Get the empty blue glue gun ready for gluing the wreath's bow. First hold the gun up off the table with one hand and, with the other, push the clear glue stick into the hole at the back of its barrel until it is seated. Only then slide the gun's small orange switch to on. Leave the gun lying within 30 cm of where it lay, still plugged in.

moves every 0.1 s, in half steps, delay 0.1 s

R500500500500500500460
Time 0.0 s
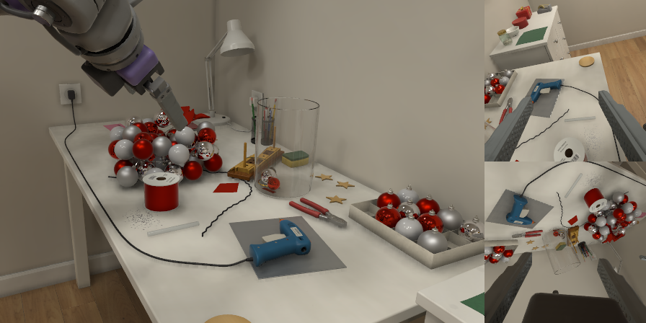C519 R472534399514560578423457547080e372480399 L432534514557543430419518444080e345481471

R498504504500498498500
R496508508498492496500
R495516516495484490500
R492526527491476485500
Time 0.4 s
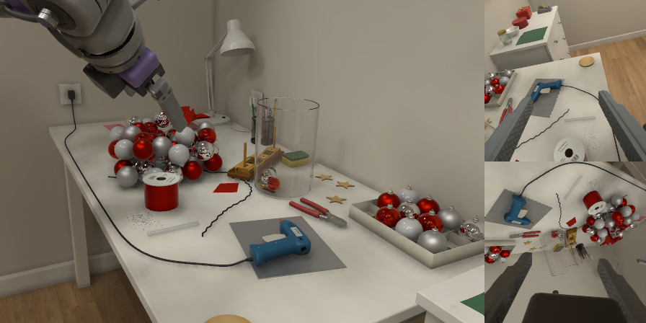C519 R471535401511561578418461542079e372480398 L432534513557543430419518444080e345481471

R486538537489468479500
R481548545486460475500
R479554549484454471500
R481554551484450469500
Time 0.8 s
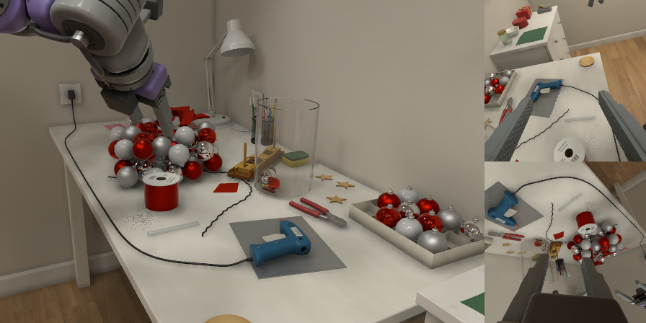C519 R468544409502567574405478523040e371480397 L432534513557543430419518444080e345481471

R481556553484450469500
R481556551482452469500
R481556551482452467500
R483556551484450467500
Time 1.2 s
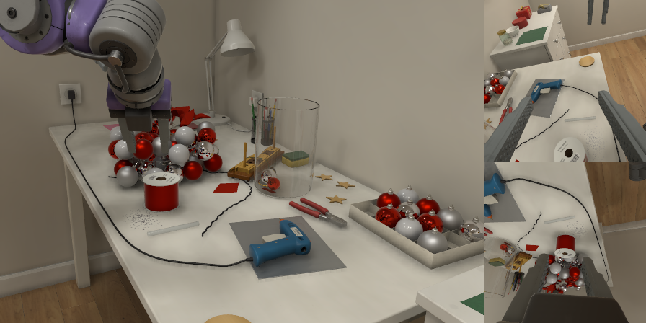C519 R463557421493577564401503486040e369480394 L432534513557543430419518444080e345481471

R483556551484450469500
R483556551484450469500
R485556551484452469500
R485554551484452469500
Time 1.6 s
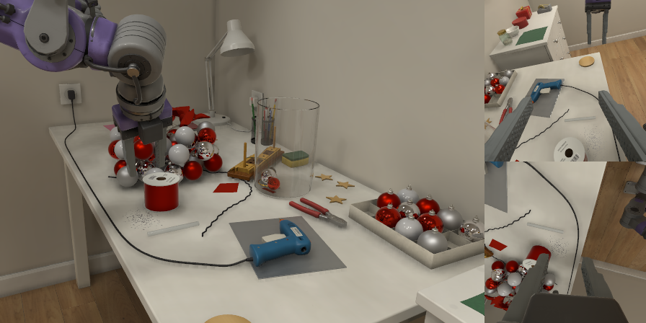C519 R460570432491586550418521448040e369480389 L432534513557543430419518444080e345481471

R485554551484450469500
R487556551484450469500
R487554551484452467500
R487554551484452467500
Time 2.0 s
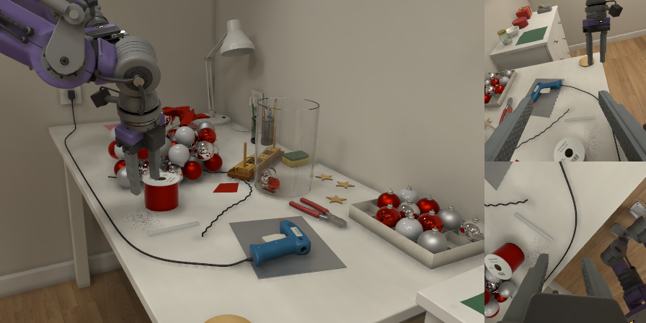C519 R457582444496593536450529418040e373479386 L432534513557543430419518444080e345481471

R487554551484450469500
R489554553484450469500
R489552553484452469500
R487552553484452469500
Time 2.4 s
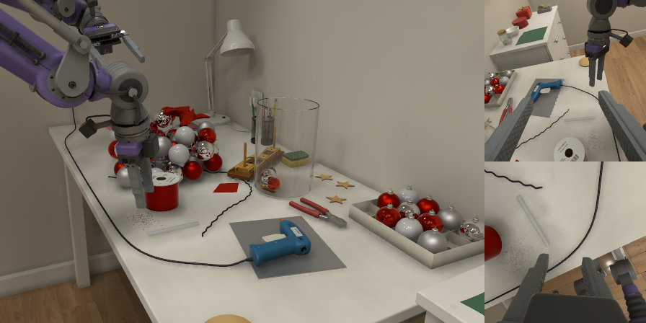C519 R454595456508597524492525403040e380480387 L432534513557543430419518444080e345481471

R487552553484452469500
R489550553484452471500
R491544547484458475500
R494536538489466479500
